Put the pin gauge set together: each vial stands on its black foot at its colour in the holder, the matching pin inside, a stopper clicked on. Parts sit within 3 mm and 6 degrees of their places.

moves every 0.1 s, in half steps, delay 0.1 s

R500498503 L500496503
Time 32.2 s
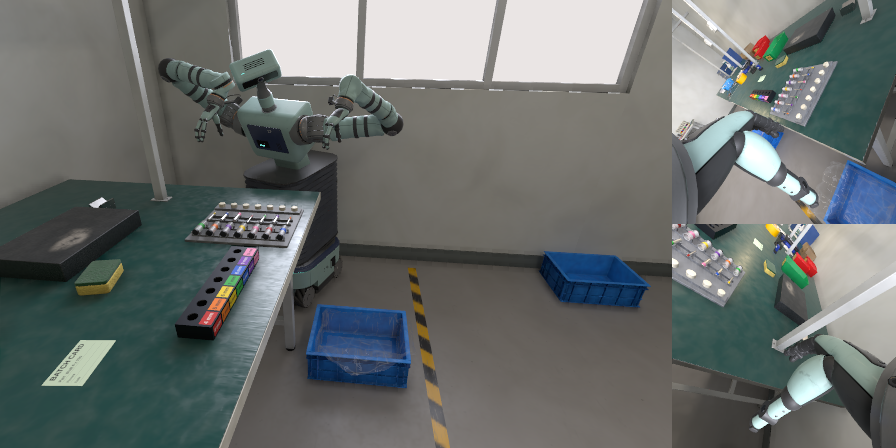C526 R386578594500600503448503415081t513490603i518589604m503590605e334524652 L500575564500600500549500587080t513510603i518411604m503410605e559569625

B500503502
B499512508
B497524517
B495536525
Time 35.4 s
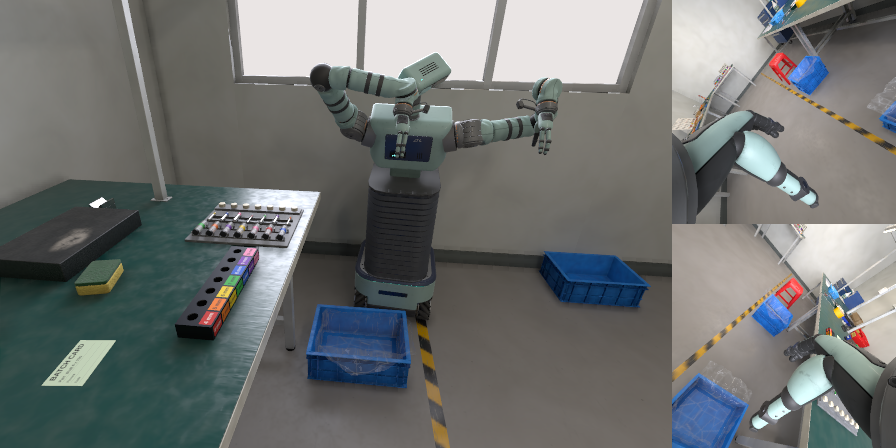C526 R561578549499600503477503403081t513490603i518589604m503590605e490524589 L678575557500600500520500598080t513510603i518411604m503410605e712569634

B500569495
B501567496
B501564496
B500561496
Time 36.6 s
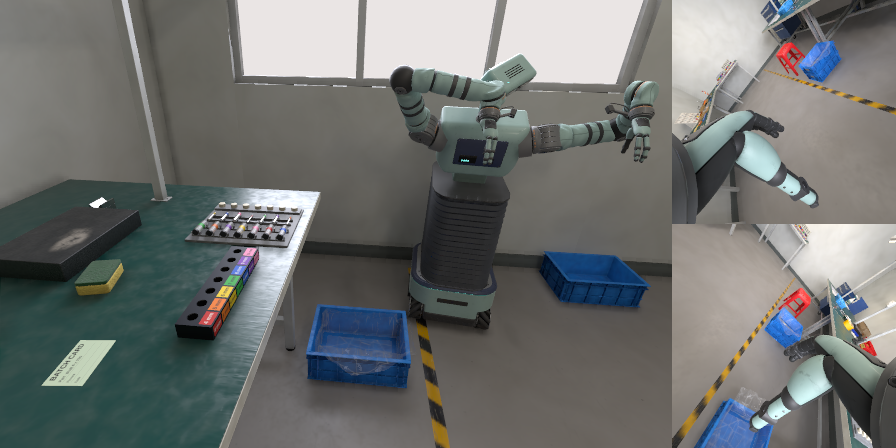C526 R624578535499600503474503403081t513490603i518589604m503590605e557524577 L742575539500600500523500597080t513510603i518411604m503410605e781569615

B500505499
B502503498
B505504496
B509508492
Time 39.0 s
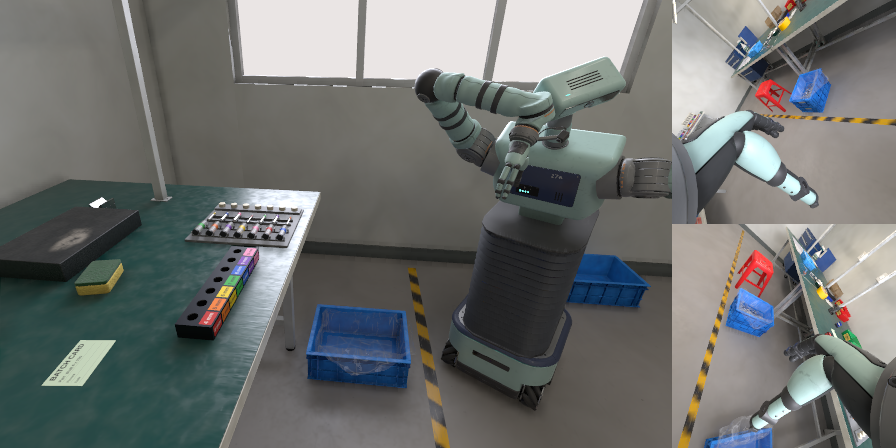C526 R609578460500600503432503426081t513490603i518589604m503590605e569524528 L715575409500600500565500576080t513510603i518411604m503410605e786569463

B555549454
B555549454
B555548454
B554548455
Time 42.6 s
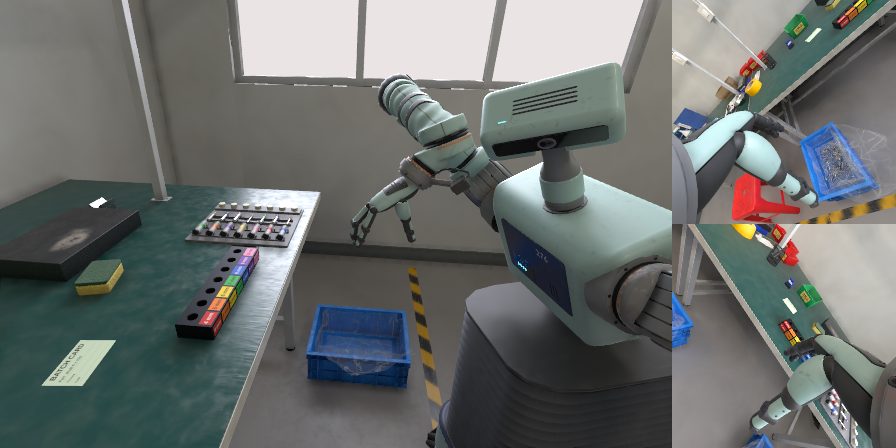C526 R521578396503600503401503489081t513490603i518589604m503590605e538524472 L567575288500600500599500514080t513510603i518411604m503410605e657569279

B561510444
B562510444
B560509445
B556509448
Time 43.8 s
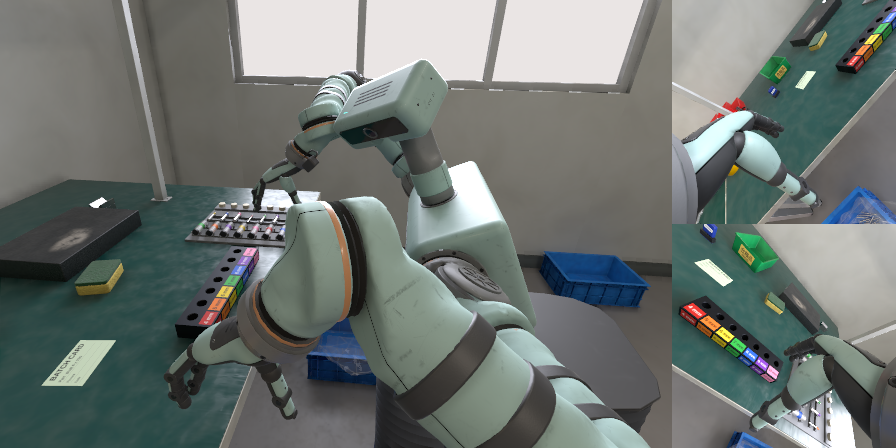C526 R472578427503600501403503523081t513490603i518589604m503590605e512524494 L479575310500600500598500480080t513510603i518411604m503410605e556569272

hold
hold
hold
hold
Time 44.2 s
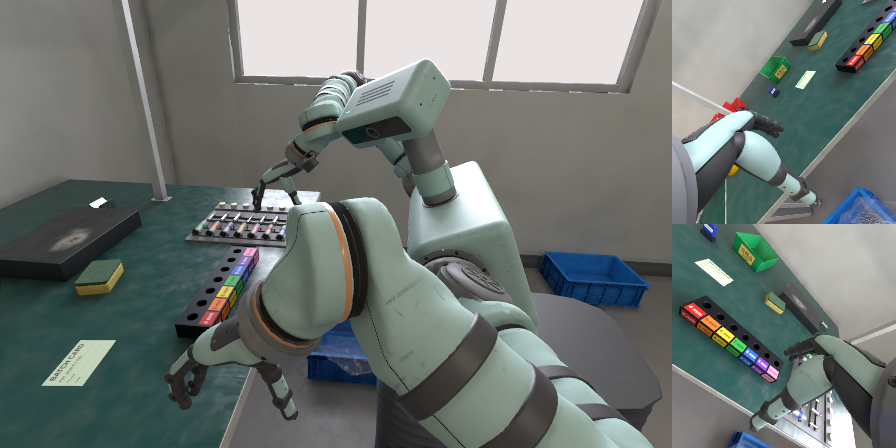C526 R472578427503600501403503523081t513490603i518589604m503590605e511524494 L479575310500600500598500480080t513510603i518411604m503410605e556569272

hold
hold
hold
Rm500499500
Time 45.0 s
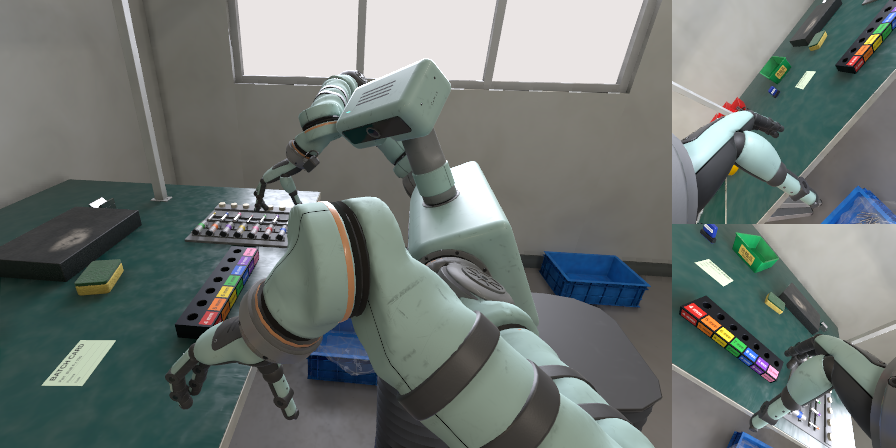C526 R472578427503600501403503523069t513490603i515589604m503553595e511524494 L479575310500600500598500480080t513510603i518411604m503410605e556569272

Ri498500500m502483468
hold
hold
Rm500500498
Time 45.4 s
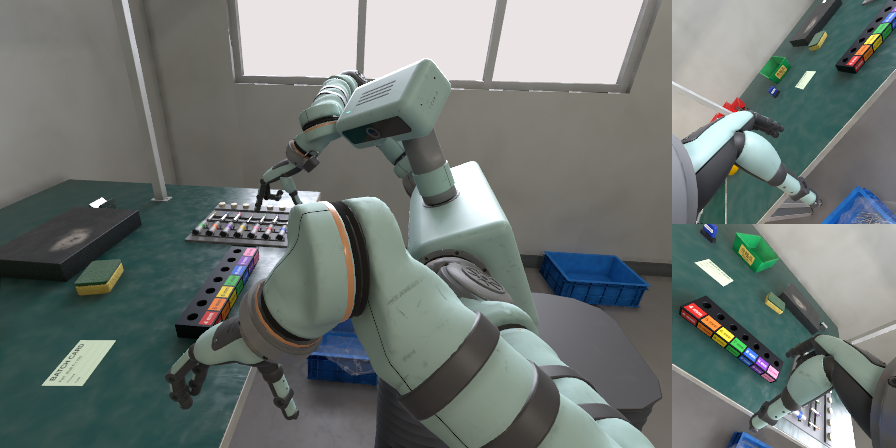C526 R472578427503600501403503523061t513490603i513589604m505537564e511524494 L479575310500600500598500480080t513510603i518411604m503410605e556569272

hold
R506500498495502496500
R510506493488504491500
R515510486481506484500e492514509
R522512479472508479500e494516512
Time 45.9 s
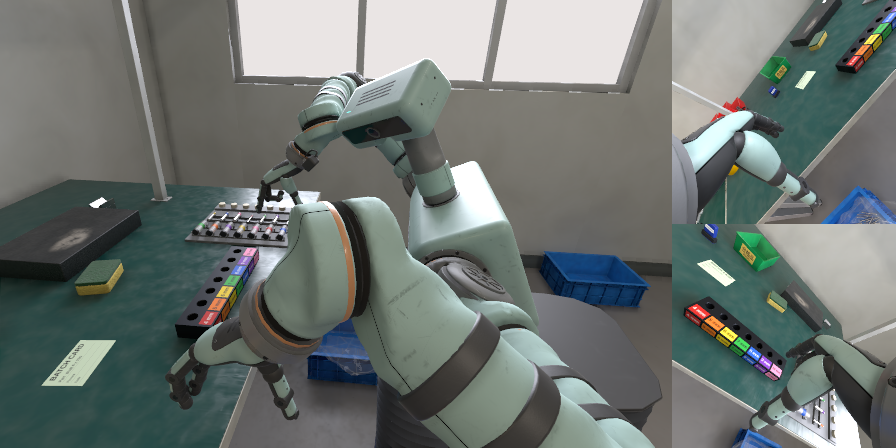C526 R473579426506600497403507524061t513489603i513589604m505537562e511525494 L479575310500600500598500480080t513510603i518411604m503410605e556569272

R529512471462512473500e490524517
R531510465457518465500e486530521
R536504458449522458500e485536524
R539492451440528450500e486542528
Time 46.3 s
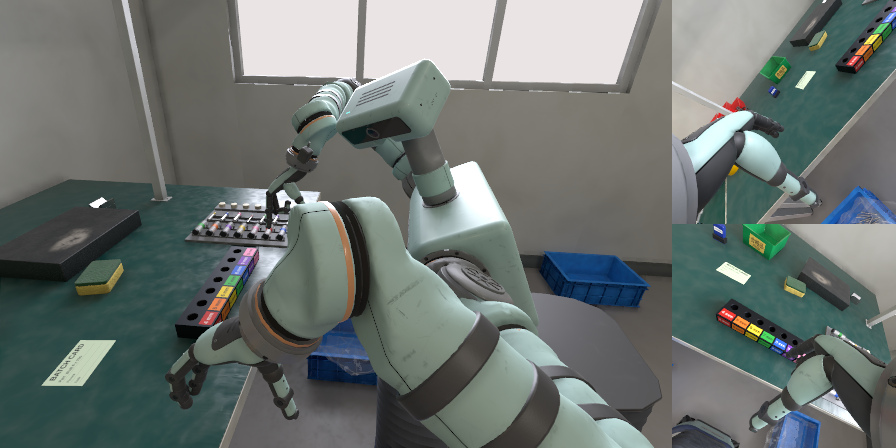C526 R479582419525592470410533528061t513489603i513589604m505537562e509530498 L479575310500600500598500480080t513510603i518411604m503410605e556569272

R536476448436536441500e487548532
R530458450431542431500e489550533
R518438454427550422500e493556538
R501418464426556413500e497558540
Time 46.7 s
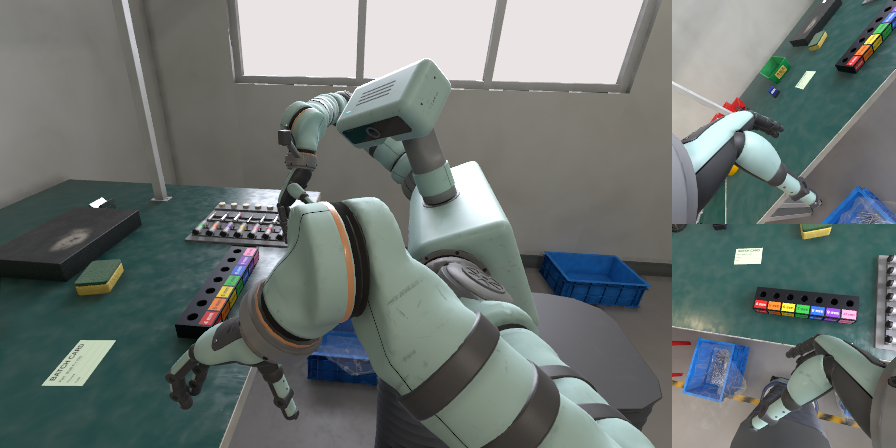C526 R487574404542543420448584518061t513489603i513589604m505537562e507541506 L479575310500600500598500480080t513510603i518411604m503410605e556569272

R477404480426560403500e500562540
R451396501426562393500e503566540
R423398527426564383500e508566541
R396408555424564375500e513562538
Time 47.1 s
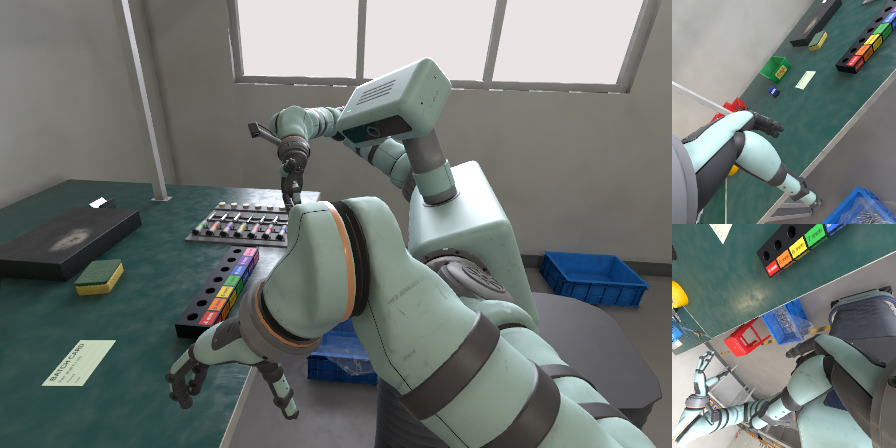C526 R481554400510479403510597480061t513489603i513589604m505537562e507550513 L479575310500600500598500480080t513510603i518411604m503410605e556569272

R379432582423560370500
R370460607424556367500
R370494624424552365500
R378528638422550366500
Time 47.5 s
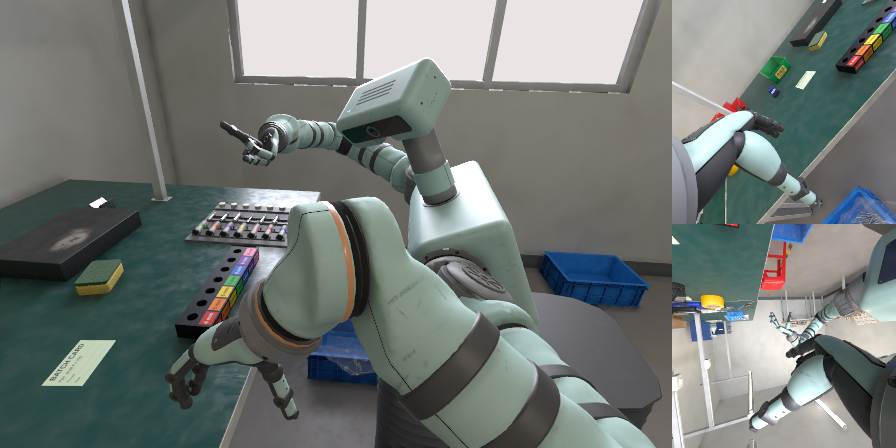C526 R453539418434459437555530422061t513489603i513589604m505537562e512563521 L479575310500600500598500480080t513510603i518411604m503410605e556569272

R396560642422548369500
R420584637423544373500e533548528
R446600628423542380500e534544525
R472610616428538387500e537536523
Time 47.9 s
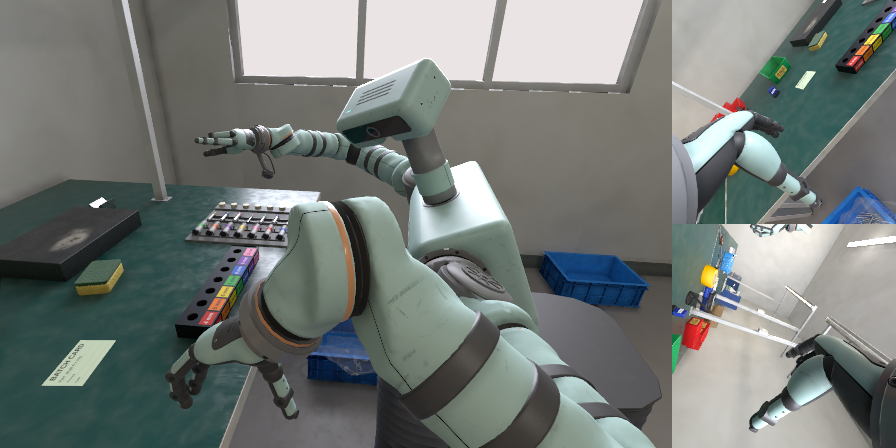C526 R429553449406522475507441419061t513489603i513589604m505537562e520572528 L479575310500600500598500480080t513510603i518411604m503410605e556569272

R495610601430536393500e537528520
R517604582436534401500e532524516
R530594567443532410500e531520515
R537580553449528421500e530514513
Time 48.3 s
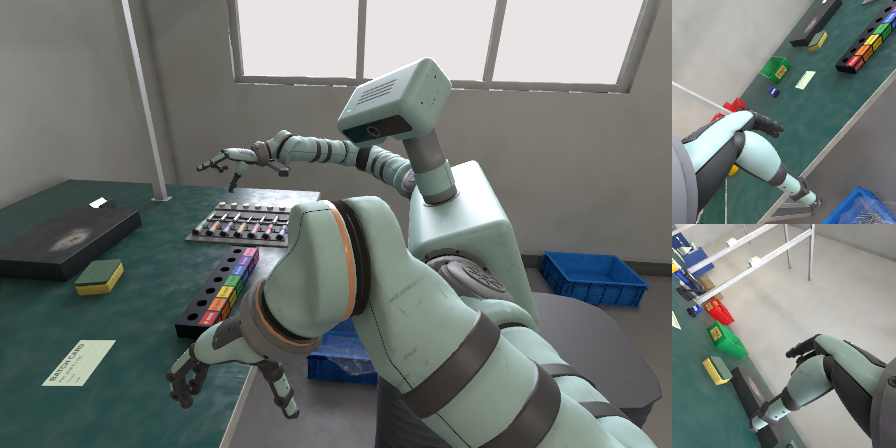C526 R428579471440574470435433465061t513489603i513589604m505537562e528578533 L479575310500600500598500480080t513510603i518411604m503410605e556569272

R541564539455524429500e524510509
R544552529462520439500e520510507
R541540522469518448500e514508505
R536530515475514456500e511506504
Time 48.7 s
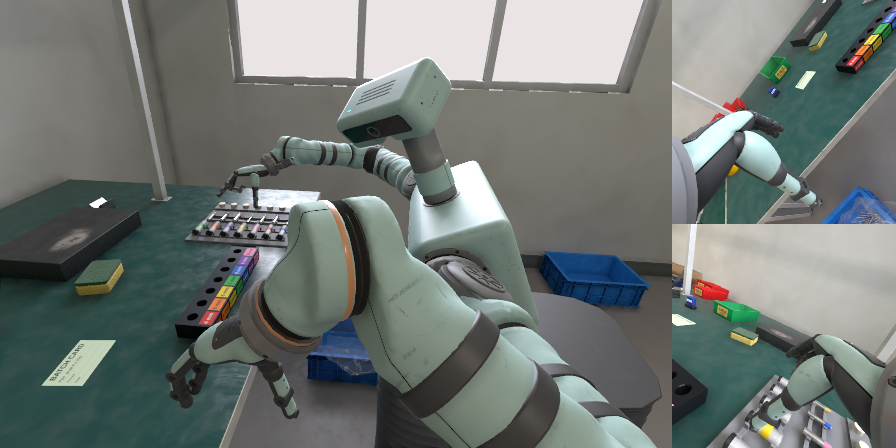C526 R438595479477582448404472499061t513489603i513589604m505537562e535581536 L479575310500600500598500480080t513510603i518411604m503410605e556569272

R528520511481510467500e507506502
R520510507487506480500e503504500
R514502505493502488500e500504500
R507500502
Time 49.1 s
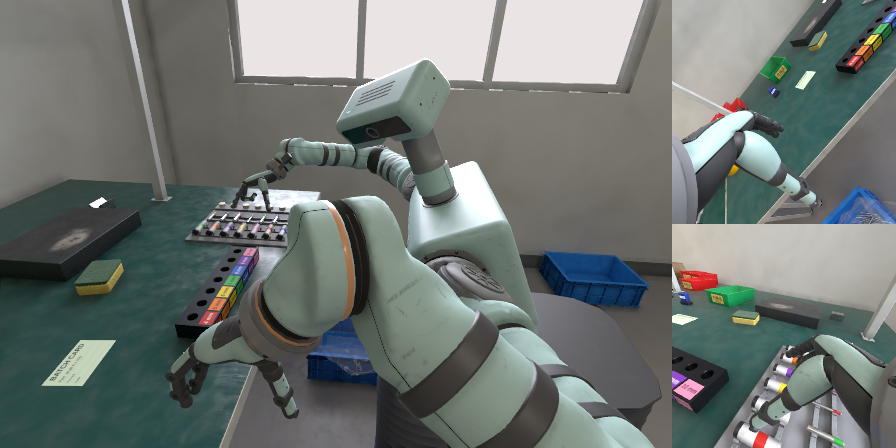C526 R444600481492577437400498509061t513489603i513589604m505537562e538581537 L479575310500600500598500480080t513510603i518411604m503410605e556569272

hold
hold
hold
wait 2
R503494500
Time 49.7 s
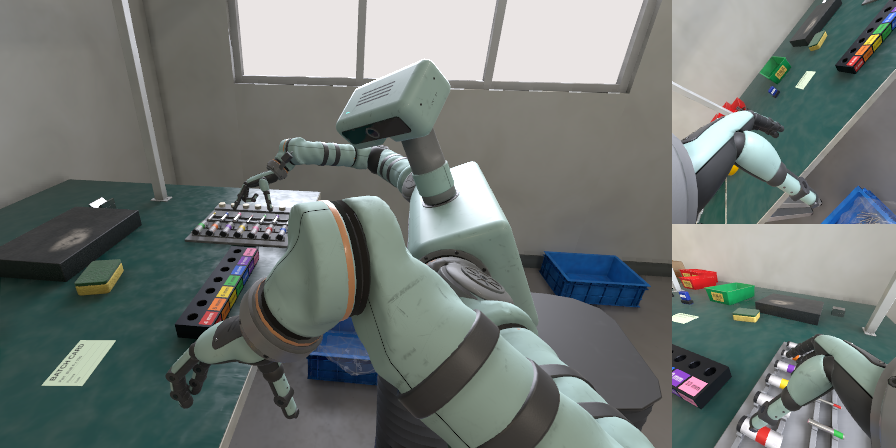C526 R445601482494577436400500509061t513489603i513589604m505537562e538581537 L479575310500600500598500480080t513510603i518411604m503410605e556569272

R504494499
hold
R503496500
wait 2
R501498502t500505501i500495501
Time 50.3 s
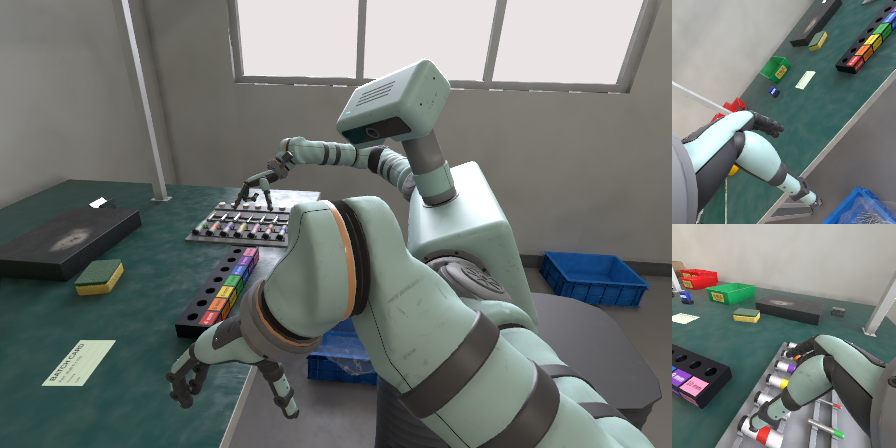C526 R445600482494577436400500509061t513489603i513589604m505537562e538581537 L479575310500600500598500480080t513510603i518411604m503410605e556569272

R501500502t500511501i500489501
R502502503t500512501i500489501
R502504503500502500500t500513500i500488500
R504506505t500512500i500487500
R504508505t500512500i500487500
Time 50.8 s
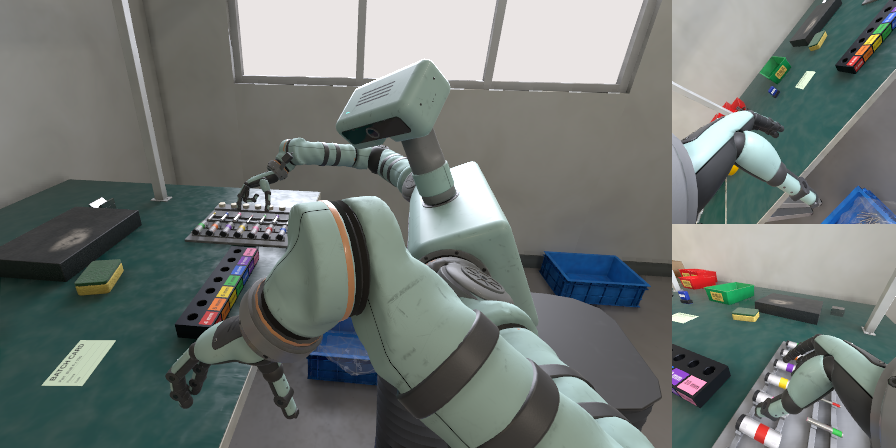C526 R445601482494577436401500510042t513502605i513576605m505537562e539581537 L479575310500600500598500480080t513510603i518411604m503410605e556569272

R502510506t500513500i500488500
R503514508t500511500i500495500
R503514508i500495500
R502514506t500502500i500496500
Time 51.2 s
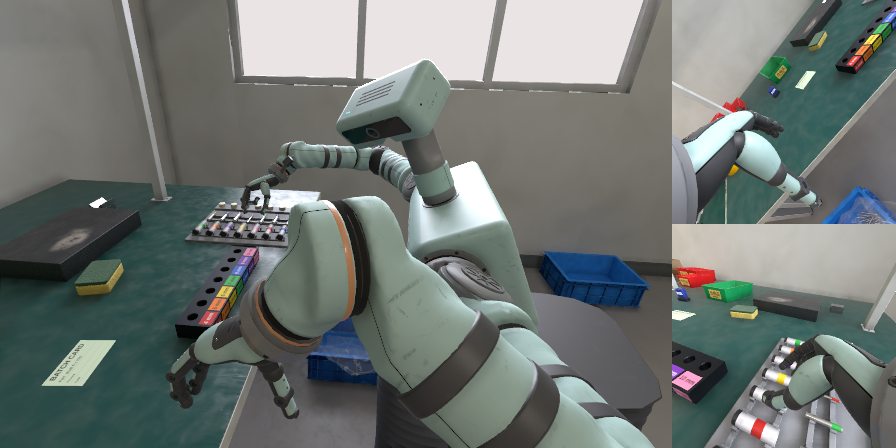C526 R446604483494577436401500510021t513516605i513562605m505537562e540582537 L479575310500600500598500480080t513510603i518411604m503410605e556569272

R502514506t500499500i500499500
R502512503t501514496i501486496m500500499
R502508503t500502500i499499500m500499500
R501506502t501514497i501487497m500500499
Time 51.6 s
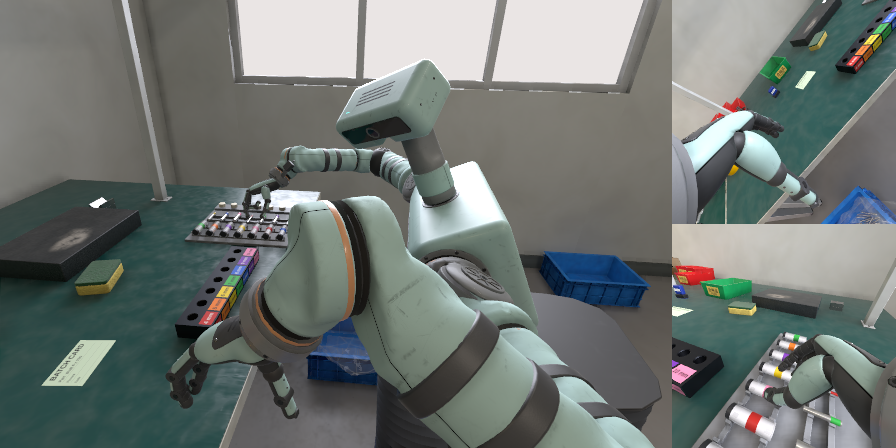C526 R446608485494577436401500510009t513524603i514554604m505537562e541584537 L479575310500600500598500480080t513510603i518411604m503410605e556569272

R503504500t499495502i499506502m500500501
R503504500
R503502500t499492501
R502502499t500496500i500503500
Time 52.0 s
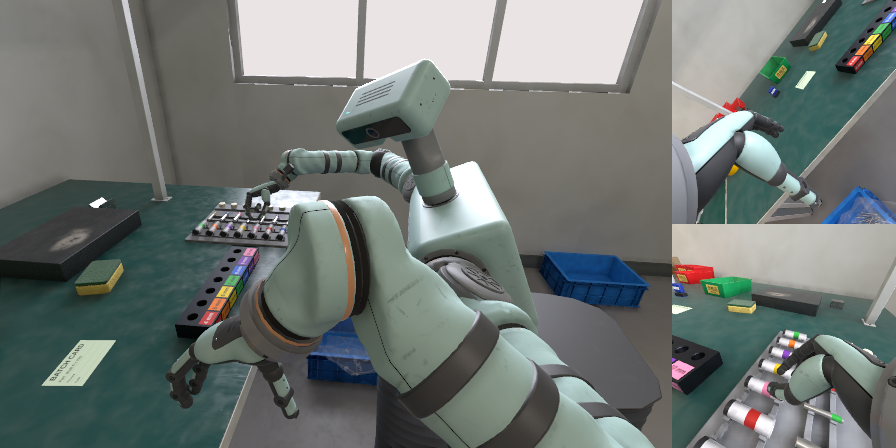C526 R446610485494577436401500510009t513524604i513555605m505537562e541585537 L479575310500600500598500480080t513510603i518411604m503410605e556569272

R502502499
hold
hold
hold
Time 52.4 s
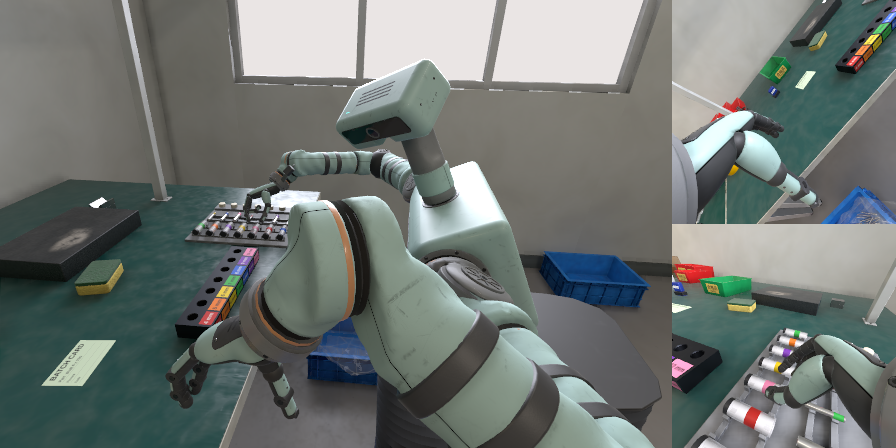C526 R446611485494577436401500510014t513521604i513558605m505537563e541585537 L479575310500600500598500480080t513510603i518411604m503410605e556569272

R502508493
R503520488
R503522488
R502520493501498502500
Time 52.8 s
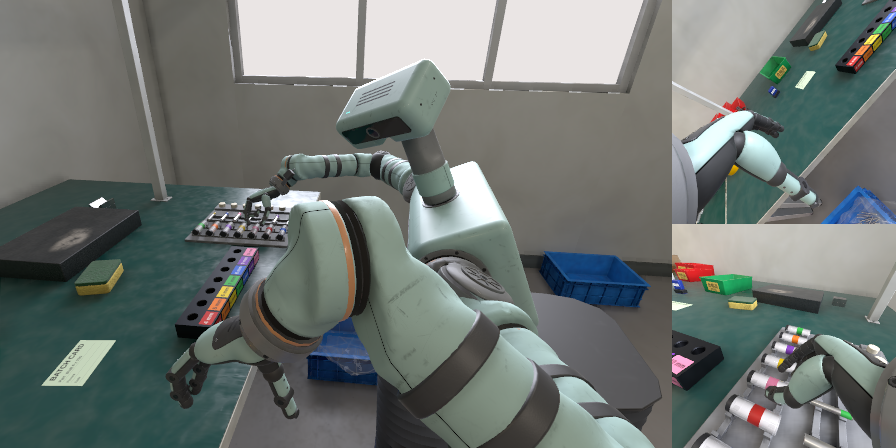C526 R446614483494577436401500510014t513521604i513558605m505537563e540586537 L479575310500600500598500480080t513510603i518411604m503410605e556569272

R502514496
R502506499
hold
R503498500
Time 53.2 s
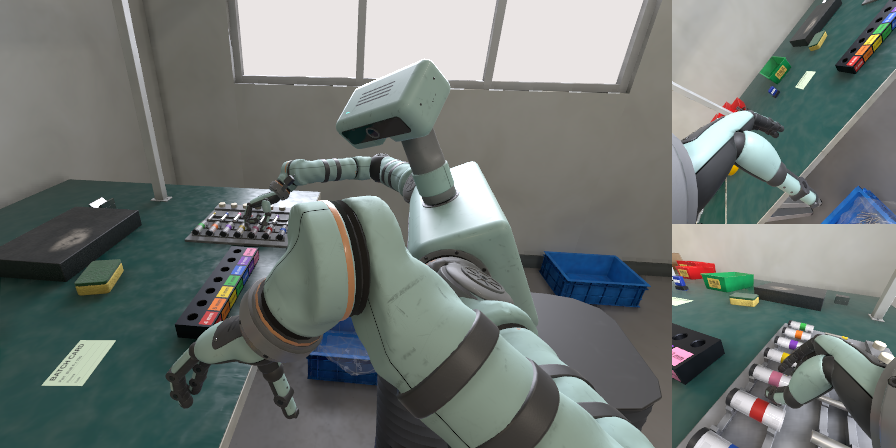C526 R446617482494577436400500509014t513521604i513558605m505537563e540588537 L479575310500600500598500480080t513510603i518411604m503410605e556569272

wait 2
Rt500503500i500498500
Rt500505500i500496500
hold
Rt500504500i500496500
Rt500504500i500496500
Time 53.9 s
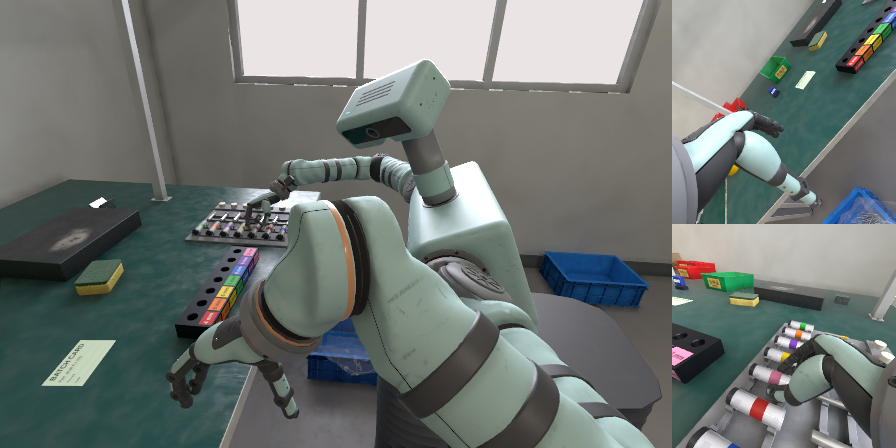C526 R446617482494577436400500509009t513524604i513555605m505537563e540588537 L479575310500600500598500480080t513510603i518411604m503410605e556569272

Ri500496500
Rt500502499i500498499
Rt501508497i501492497m500500498
Rt501514495i502487495m500500497
Rt501515495i502486495
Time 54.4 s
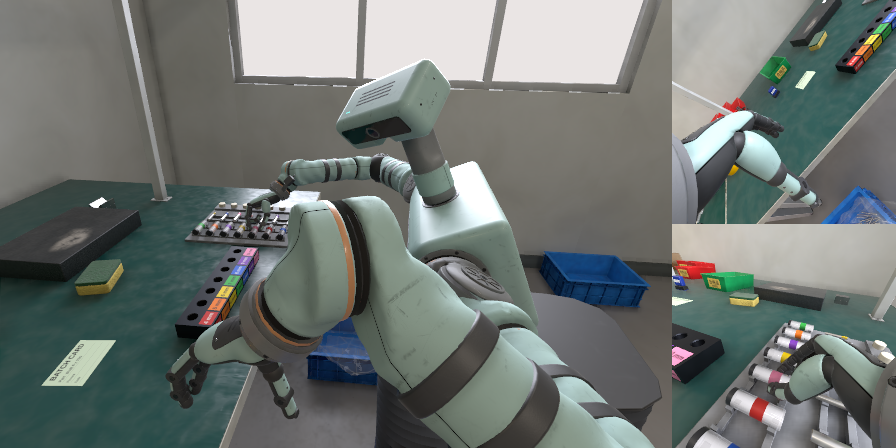C526 R446617482494577436400500509006t513526604i513553605m505537562e540588537 L479575310500600500598500480080t513510603i518411604m503410605e556569272

Ri502486495m500500497
Rm500500497
R502494499
R502482499501500502500m500500497
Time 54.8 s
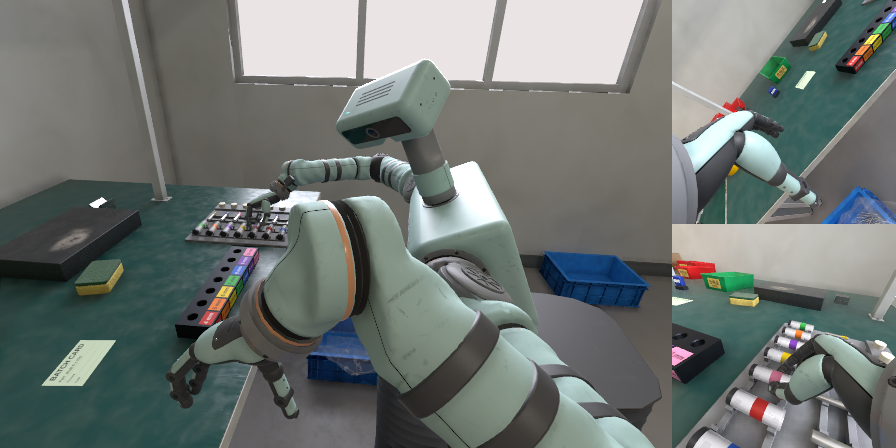C526 R446617482494577436400500509005t513527604i513552605m505537559e540588537 L479575310500600500598500480080t513510603i518411604m503410605e556569272

R501468494507498502500
R502460479523490508500
R500460463539480516500m500500498
R499466456547476520500
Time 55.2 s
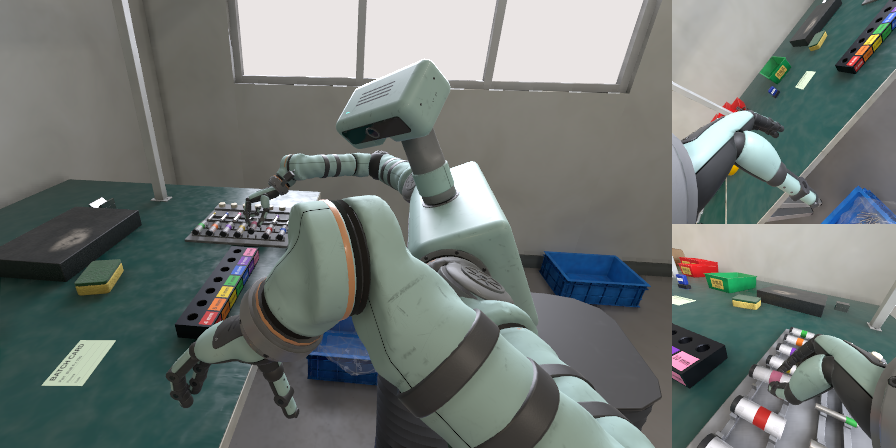C526 R446612480494582443400496506005t513527604i513552605m506537556e538585537 L479575310500600500598500480080t513510603i518411604m503410605e556569272

R498472454549478519500
R499476456549478519500m500501498
R501478454547476520500
R501480454547476520500
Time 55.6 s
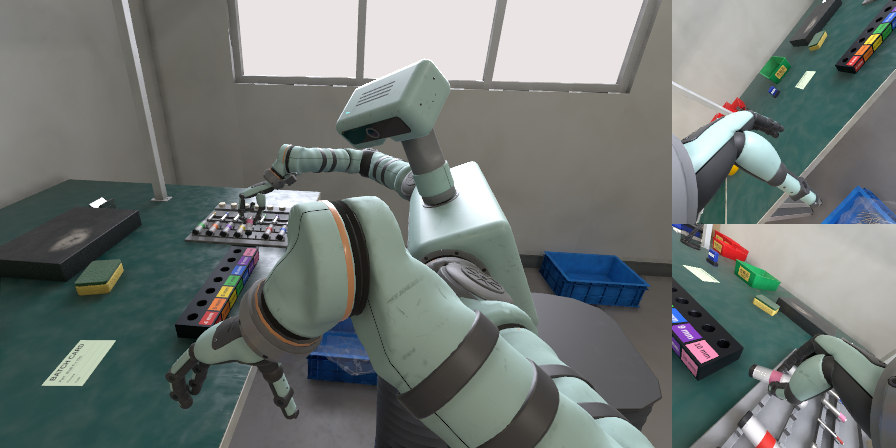C526 R444606470487597479403483482005t512527604i513552605m506537554e526583532 L479575310500600500598500480080t513510603i518411604m503410605e556569272

R501482454549478519500
R501484454549478519500
R502486456549476519500
R502486456549476519500
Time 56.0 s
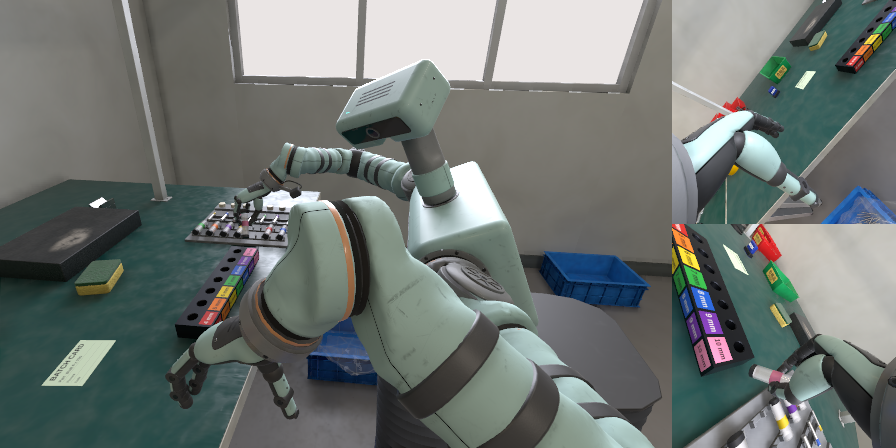C526 R444603462476597508410481461005t512527604i513552605m506538553e517581527 L479575310500600500598500480080t513510603i518411604m503410605e556569272

R502488456547478520500
R502492456547478520500
R502496459547476520500
R501502462545478517500
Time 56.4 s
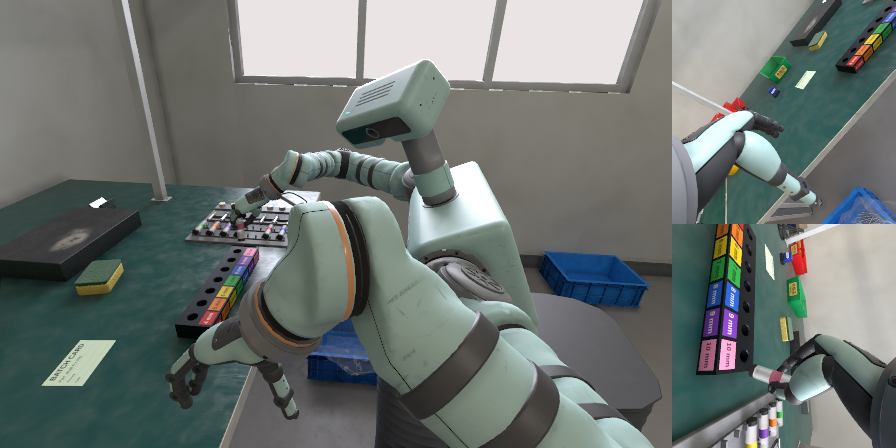C526 R443601453459583537421488440005t512527604i513552605m506538553e507580519 L479575310500600500598500480080t513510603i518411604m503410605e556569272

R502506466541482515500
R503510478527488510500
R503514490512494506500
R503510498
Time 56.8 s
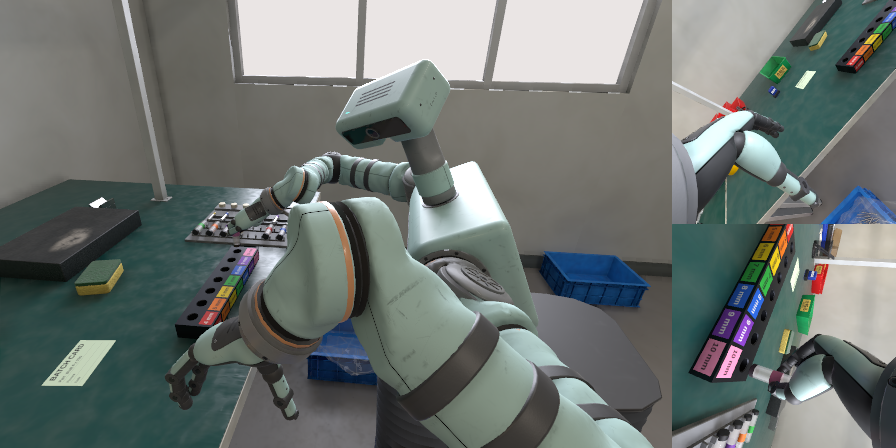C526 R442602446445565552431500428005t512527604i513552605m506538553e500581511 L479575310500600500598500480080t513510603i518411604m503410605e556569272

R504502502500498500500
hold
R501496502500500500500
hold
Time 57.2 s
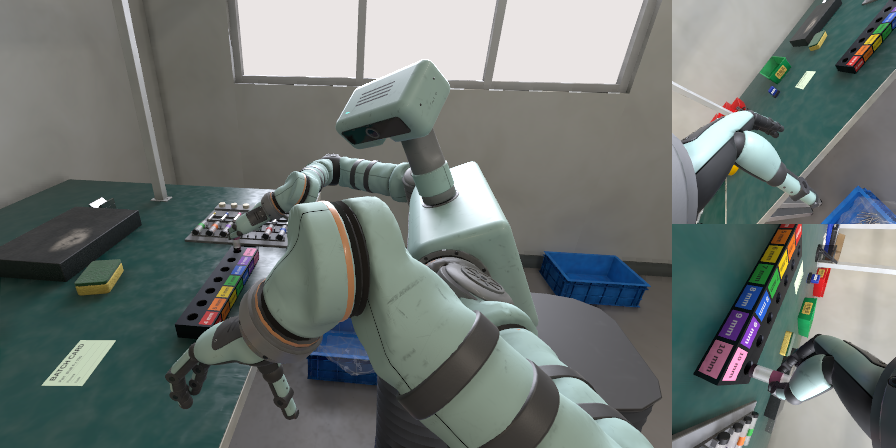C526 R442604446443563553432500427005t512527604i513552605m506538553e500582511 L479575310500600500598500480080t513510603i518411604m503410605e556569272

R501500502497500500500
R502504503494500499500
R502510503
R504516502
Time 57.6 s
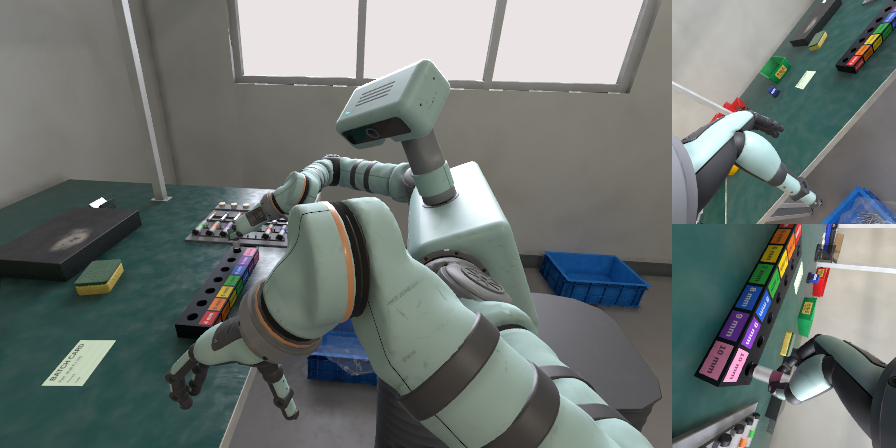C526 R442604446444565551432499427005t512527604i513552605m506538553e501583512 L479575310500600500598500480080t513510603i518411604m503410605e556569272

R503522500
R503524500
R503520500
R503512500
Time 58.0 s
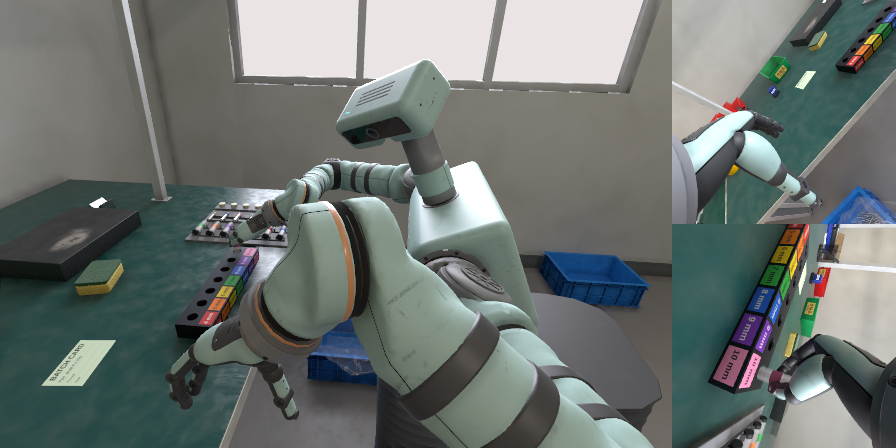C526 R442609446444565551432499427005t513527604i513552605m506538553e501586512 L479575310500600500598500480080t513510603i518411604m503410605e556569272

R501504502
hold
hold
Rt502511497i502490497
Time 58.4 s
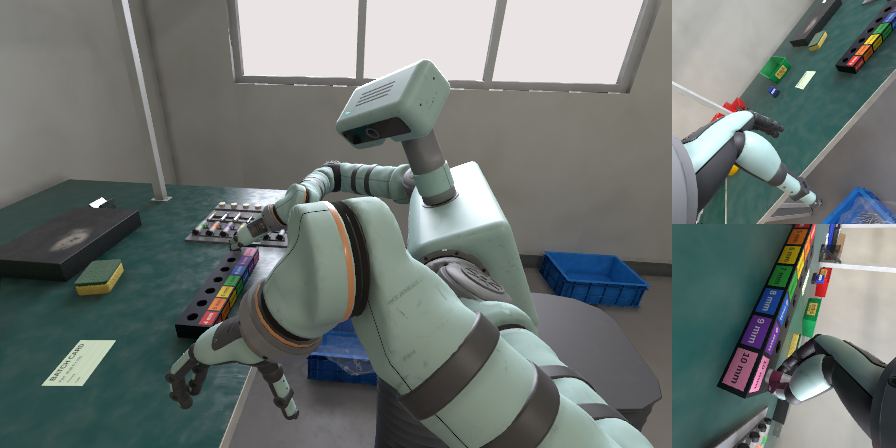C526 R442612446444565551432499427005t513527604i513552605m506538553e502587512 L479575310500600500598500480080t513510603i518411604m503410605e556569272

Rt501504499i501496499
Rt500499500i500501500
R503498500t500499500i500501500
Rt500498500i500502500
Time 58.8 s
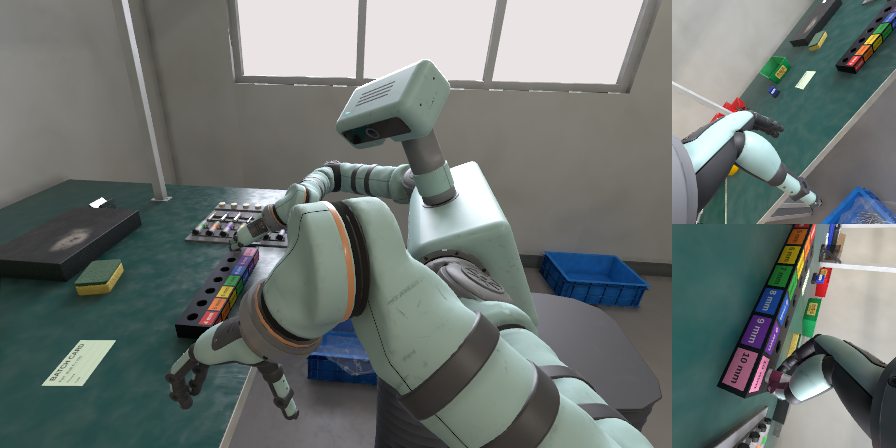C526 R442612446444565551432499427007t513527604i513553605m506538553e502587512 L479575310500600500598500480080t513510603i518411604m503410605e556569272

Rt500498500i500502500
Rt500497500i500502500
Rt500497500m500500501
Rt500497500i500501500m500499505
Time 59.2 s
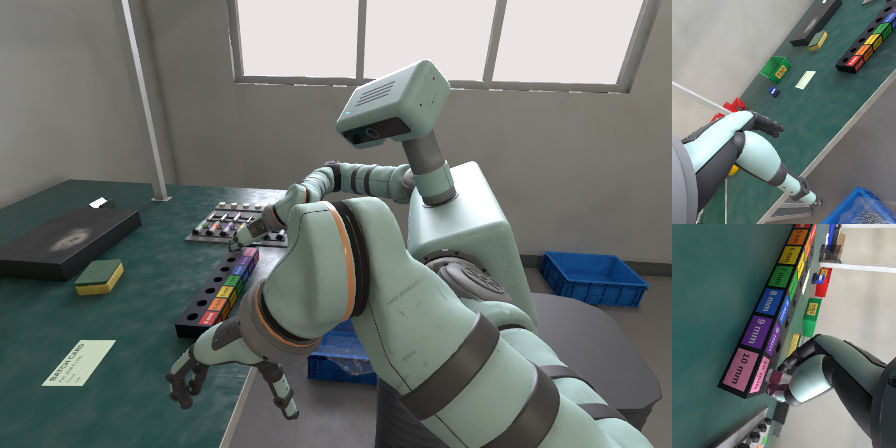C526 R442612446444565551432499427010t513524604i513556605m506538553e502587512 L479575310500600500598500480080t513510603i518411604m503410605e556569272

Ri500502500m500498506
R503494500t500498500m500499506
R506480498m500500502
R508460497497500500500m500500502
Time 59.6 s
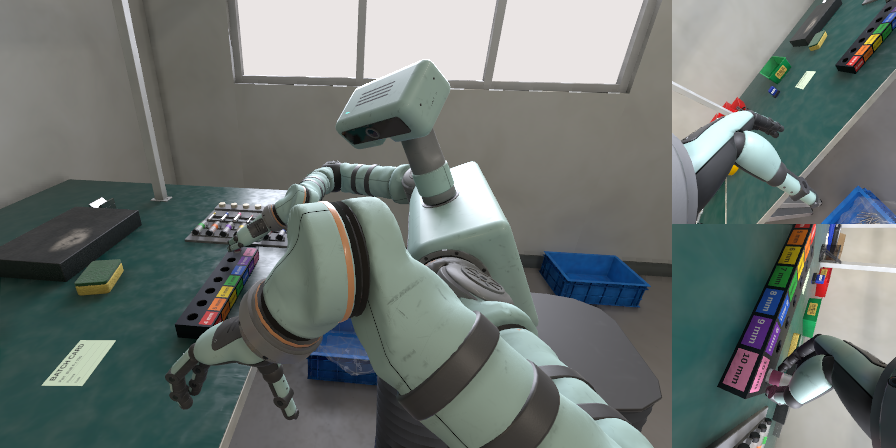C526 R442612446444565551432499427013t513521604i513558605m506536559e501587512 L479575310500600500598500480080t513510603i518411604m503410605e556569272

R502428509488506494500m500500502
R494404525476512491500
R487420540463518487500m500500502
R482450553454522482500
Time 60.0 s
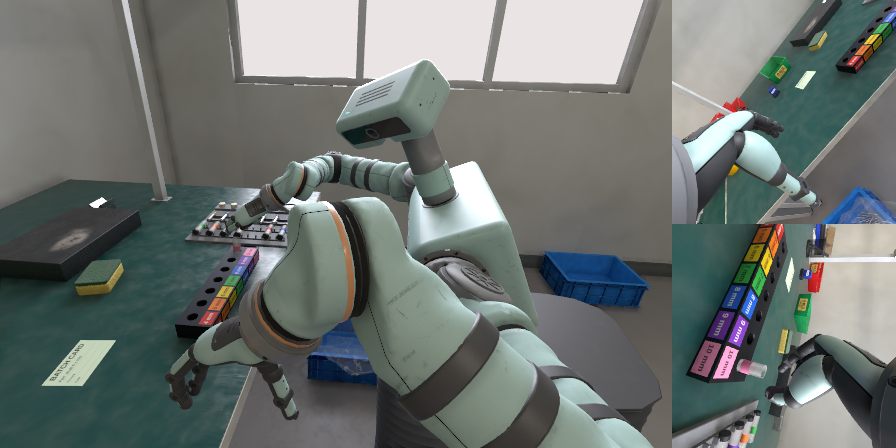C526 R442598448448572547429495430014t512521604i513558605m506536561e502579513 L479575310500600500598500480080t513510603i518411604m503410605e556569272

R479476558450524480500
R477490557448526481500
R477500557448526481500
R479506558450524480500
